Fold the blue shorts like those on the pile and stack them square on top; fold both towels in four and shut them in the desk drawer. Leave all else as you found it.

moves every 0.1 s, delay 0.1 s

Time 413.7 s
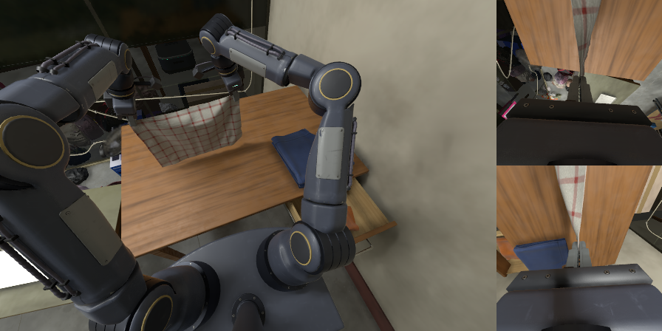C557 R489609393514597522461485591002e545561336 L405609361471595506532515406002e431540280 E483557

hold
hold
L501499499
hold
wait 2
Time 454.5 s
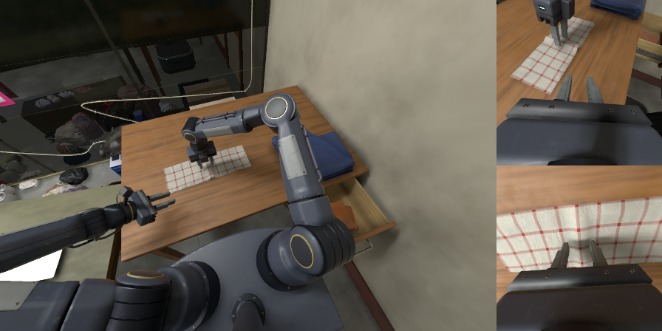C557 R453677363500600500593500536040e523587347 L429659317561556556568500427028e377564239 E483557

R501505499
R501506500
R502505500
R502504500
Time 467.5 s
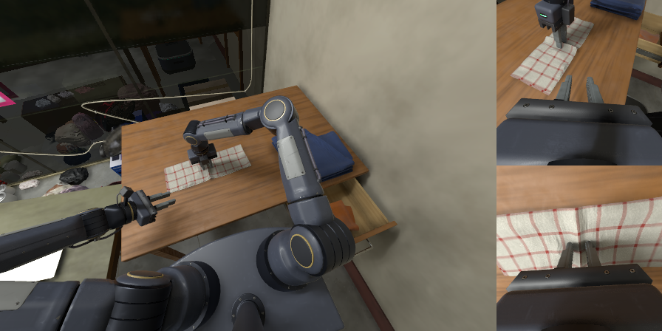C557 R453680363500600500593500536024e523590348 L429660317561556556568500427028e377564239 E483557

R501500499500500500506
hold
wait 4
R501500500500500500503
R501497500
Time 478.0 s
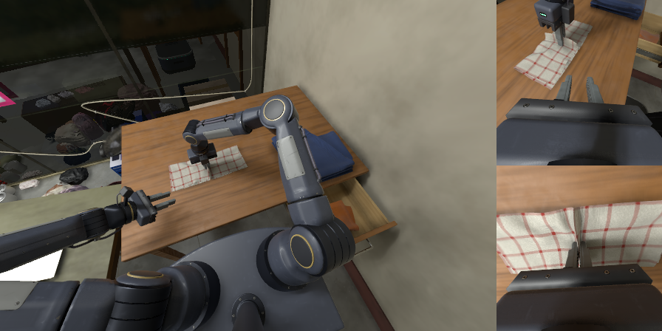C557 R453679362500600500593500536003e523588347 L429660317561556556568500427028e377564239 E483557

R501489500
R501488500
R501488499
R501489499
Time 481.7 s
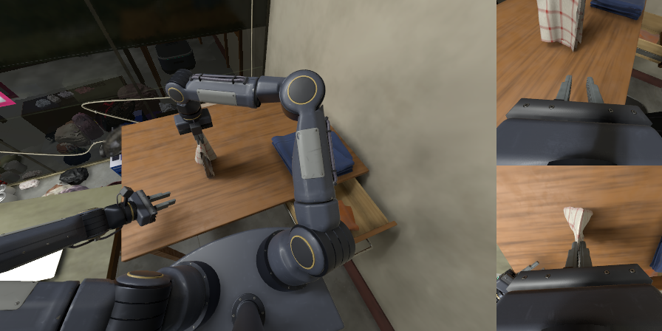C557 R455633361499600501593501536003e531567339 L429660317561556556568500427028e377564239 E483557

R503488498
R502490499500500501500
R502492499
R502495500
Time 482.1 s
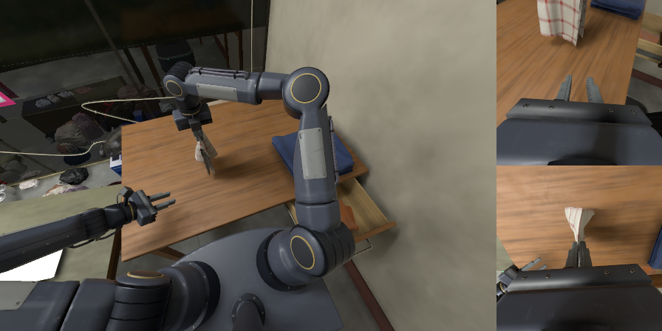C557 R456628361498600501593502536003e532565338 L429660317561556556568500427028e377564239 E483557

hold
R501499499
hold
hold
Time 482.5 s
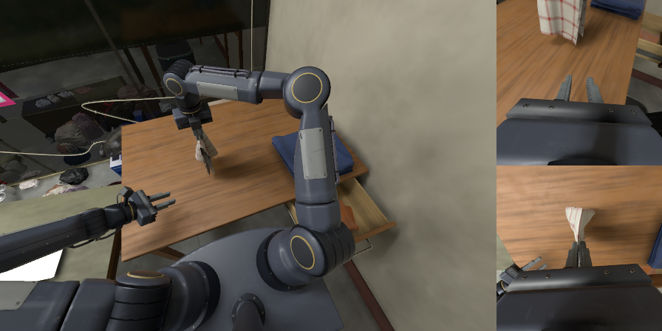C557 R456627361498600501593502536003e532564338 L429660317561556556568500427028e377564239 E483557

hold
hold
hold
hold
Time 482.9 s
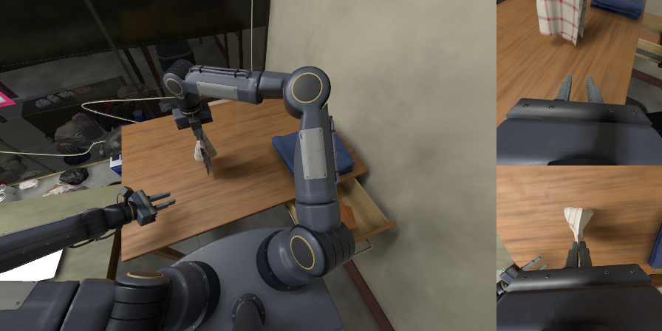C557 R456627361498600501593502536003e532564338 L429660317561556556568500427028e377564239 E483557

hold
hold
hold
hold
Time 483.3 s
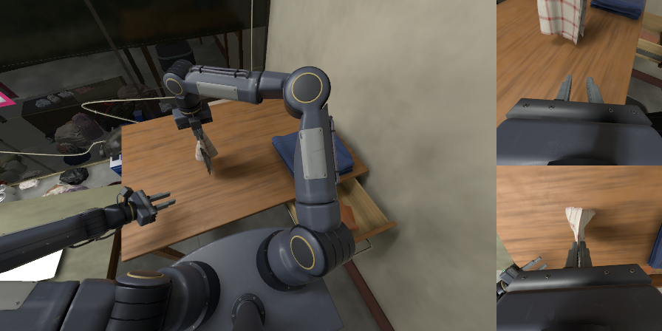C557 R456627361498600501593502536003e532564338 L429660317561556556568500427028e377564239 E483557

hold
hold
hold
R504499498
R507499497500500501500
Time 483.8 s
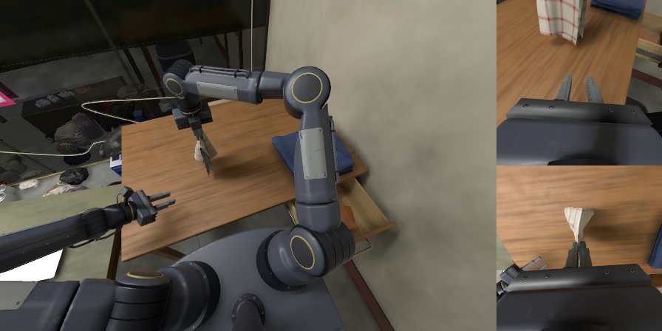C557 R456627361498600501593502536003e532564338 L429660317561556556568500427028e377564239 E483557

R513497495
R518496493499500502500
R523496490
R527496489498499503500e530494495
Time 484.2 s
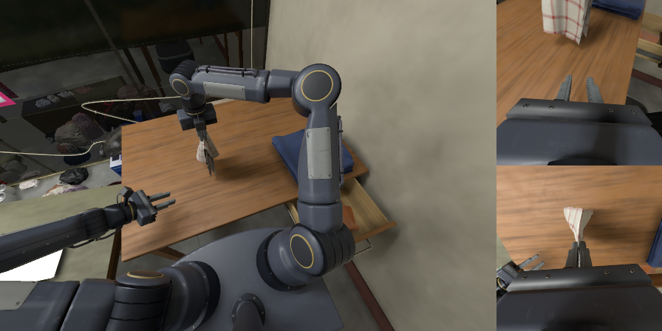C557 R461627359496600500593503536003e538562337 L429660317561556556568500427028e377564239 E483557

R530495487498499503500e535494493
R533495486498499503500
R535495485498499503500
R537495484498499504500
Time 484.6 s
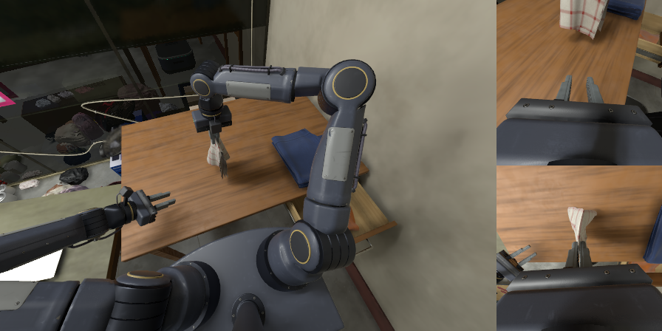C557 R473625354492600498592508537003e552558333 L429660317561556556568500427028e377564239 E483557

R537495483498499504500
R537496483498500503500
R536496483497500503500e534491473
R535496483497499504500
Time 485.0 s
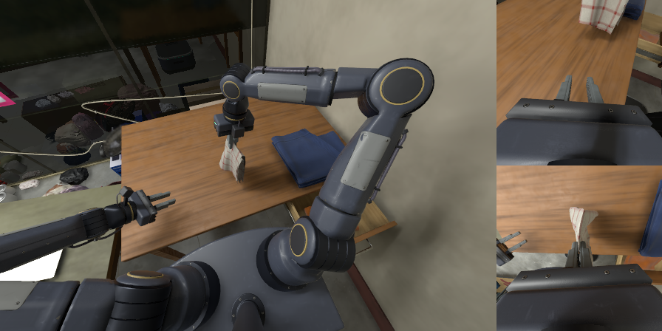C557 R488623347487599495592514538003e568552322 L429660317561556556568500427028e377564239 E483557

R533497484498499504500
R530498484499499503500
R528499483498499503500
R528500483498499503500e514490463
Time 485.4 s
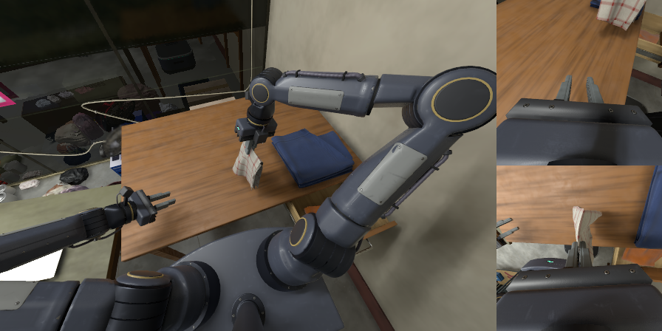C557 R502622341481598493590520538003e580547308 L429660317561556556568500427028e377564240 E483557

R527500483498499504500e510489461
R526500482498499504500e500484456
R524501483498499503500e500488462
R521502485498500502500e514503478
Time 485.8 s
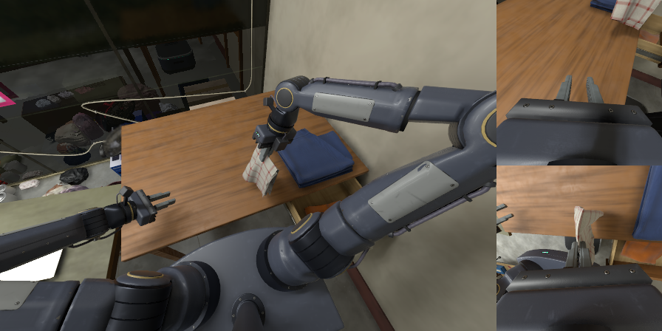C557 R514622333476596490588526539003e583541290 L429659317561556556568500427028e377564240 E483557

R521502486498500503500e532518490
R524501483498499504500e540526489
R526501481499499504500e540529484
R526502480499499503500
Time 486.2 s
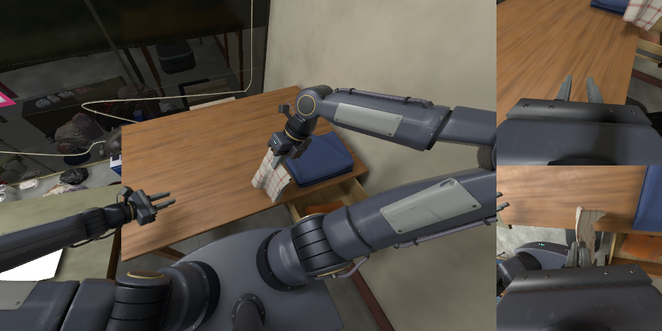C557 R523623327472595487586531539003e594547282 L429660317561556556568500427028e377564240 E483557

R525503481498499503500
R524503482498499503500
R523503484498499503500
R522504485e521529483
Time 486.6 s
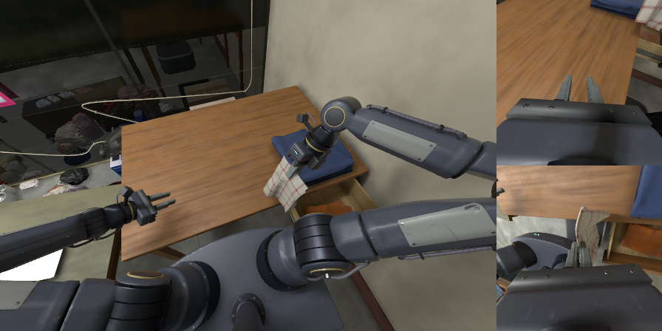C557 R534624319467593485584536540003e608560274 L429660317561556556568500427028e376564240 E483557

R521504487499499501500e520532487
R520506490499498501500e517528487
R519509491499498501500e511521486
R519513491499498501500e512526487
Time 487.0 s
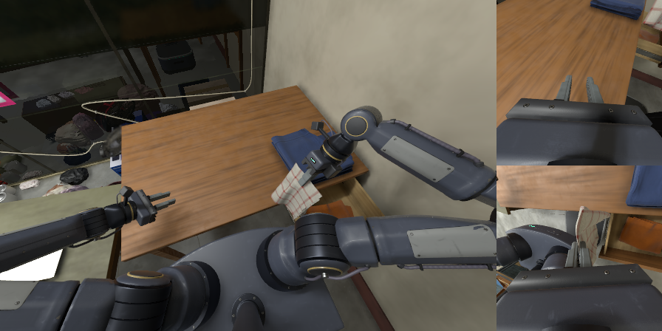C557 R543627314465592483583539541003e617572267 L429660317561556556568500427028e376564240 E483557

R520517492e514534489
R520520493499499501500e511531488
R519522493
R517522493500498500500
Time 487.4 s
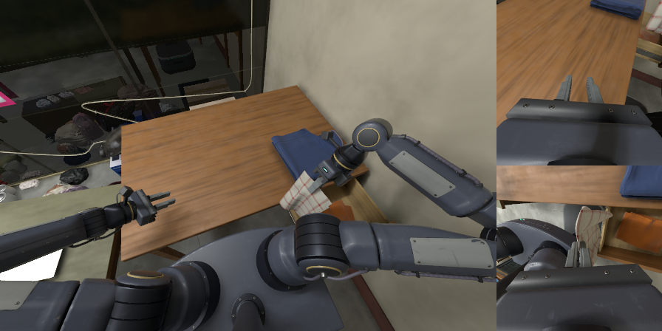C557 R551634311463591481581541542003e622585261 L429659317560556556568500427028e377564240 E483557

R516521494500498500500
R514519496
R512517496500499500500
R508512497
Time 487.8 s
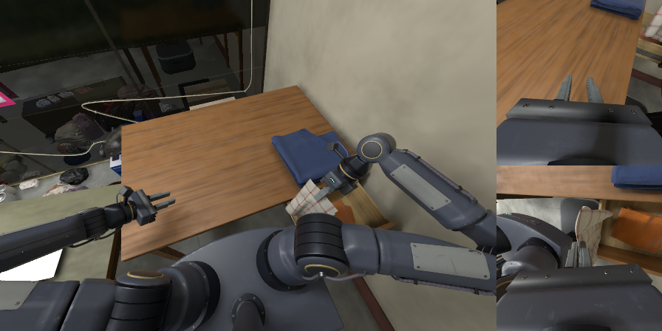C557 R558643309463591480580542543003e623592255 L429659317560556556568500427028e377564240 E483557

R505507498
R502503499
hold
hold
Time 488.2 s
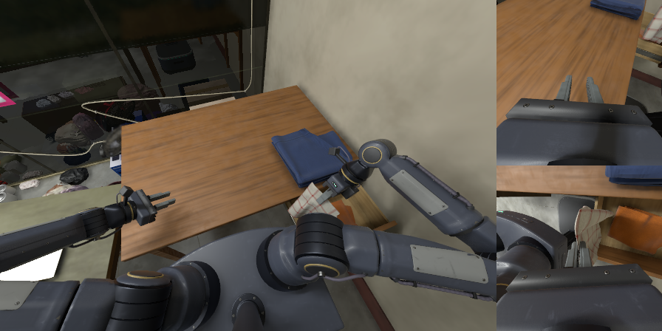C557 R561647308464591480580542544003e623595253 L429659317560556556568500427028e377564240 E483557

hold
R500499499500500501500
hold
hold
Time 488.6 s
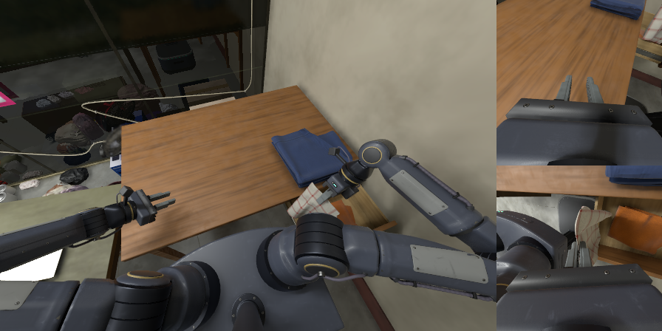C557 R561647308463591480579542544003e623595253 L429659317560556556568500427028e377564240 E483557

R500500500
hold
hold
hold
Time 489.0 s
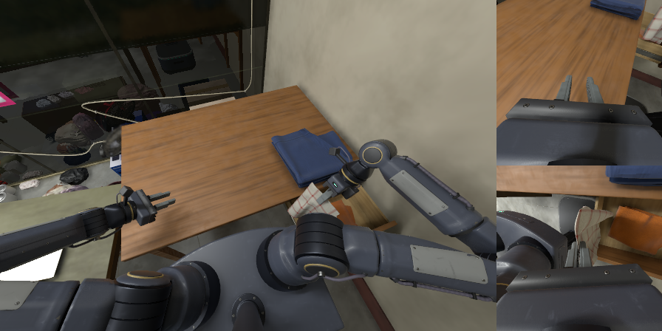C557 R561647308463591480579542544003e623595253 L429659317560556556568500427028e377564240 E483557

hold
hold
hold
R501503500
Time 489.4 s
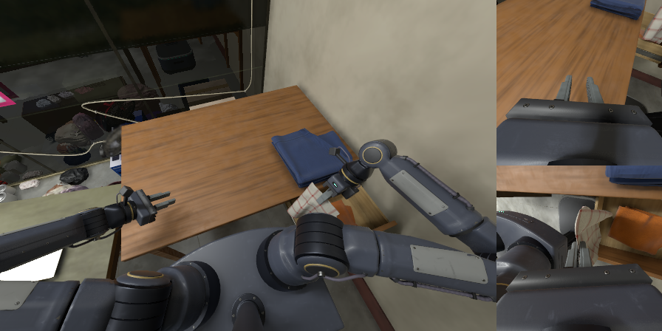C557 R561647308463591480579542544003e623595253 L429659317560556556568500427028e377564240 E483557

R502508500
R504513500
R506518500
R507521501e502514499
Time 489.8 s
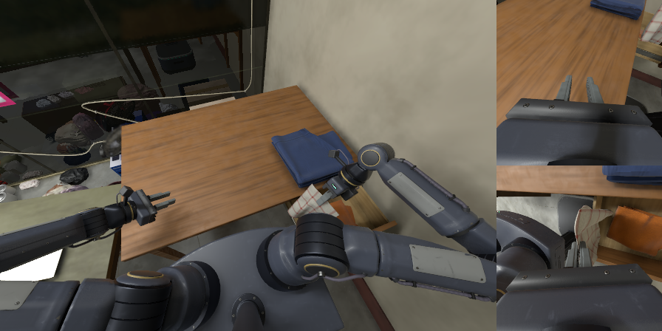C557 R562651308463591480579542544003e623597253 L429659317560556556568500427028e377564240 E483557

R508523501e502516499
R508521501e501514500
R509518501
R510516501
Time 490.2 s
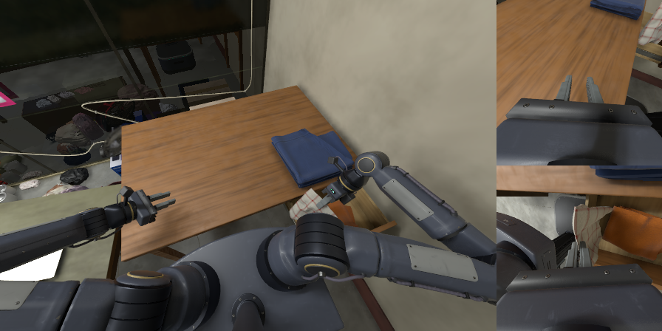C557 R566661309463590479579543544003e624603252 L429660317560556556568500427028e376564240 E483557

R510513501
R511511502
R512510503
R513510503
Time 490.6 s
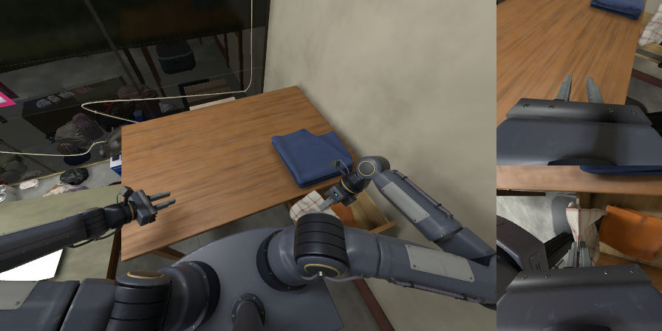C557 R570667310463591480579543544003e624606251 L429660317560556556568500427028e376564240 E483557

R514509502
R515509502e499507499
R516508503500500499500e500507499
R517507504500501499500e500504499
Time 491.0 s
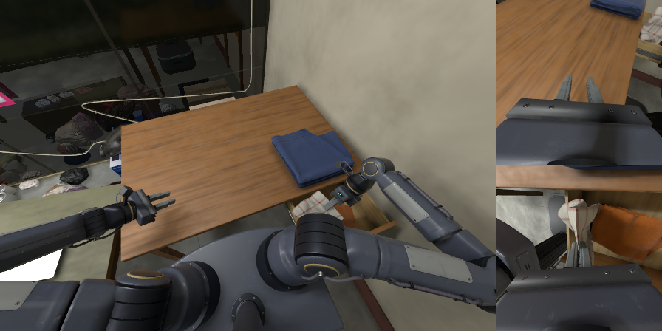C557 R577671311463591480579542544003e624608250 L429659317560556556568500427028e377563240 E483557

R516506504501501498500e500501497
R517507503501502498500e499503497
R518506503501502498500e499503498
R519506503501502498500
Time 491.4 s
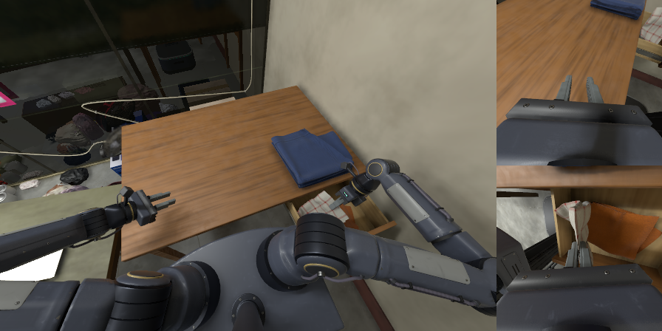C557 R584674313464592481581540542003e624610249 L429660317560556557568500427028e376564240 E483557

R518506504501502498500
R518508504501503497500
R517508503501503497500
R518510503502502497500
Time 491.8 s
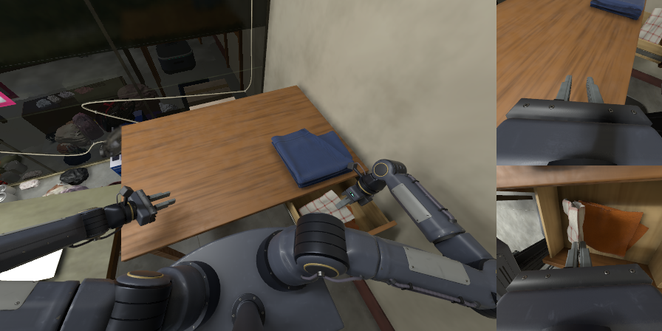C557 R592678315467593484584537540003e624611248 L429659317560556556568500427028e376564240 E483557

R517511503502502497500e500506497
R517513503502503497500e499508498
R517514502502503496500e499508498 Le501500500
R516515502501503496500
